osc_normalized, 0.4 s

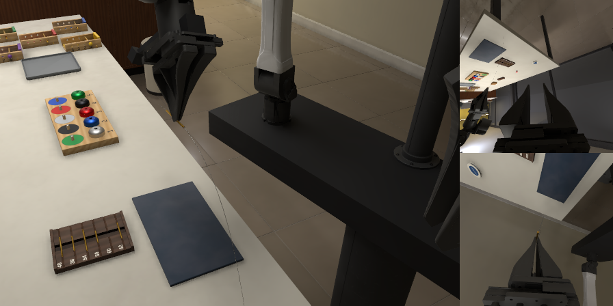R 414 -163 247, 28 61 -74, -96 11 -27, 2. L 422 240 318, 57 -51 -65, 71 71 6, 26. Camera 702 325 545, -52 -65 -55, -78 63 0

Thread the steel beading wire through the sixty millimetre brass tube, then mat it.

[-0.062, -0.313, -0.408, 0.064, 0.232, -0.109, 1.00, -0.003, 0.036, 0.005, 0.007, 0.002, 0.045, 0.31]
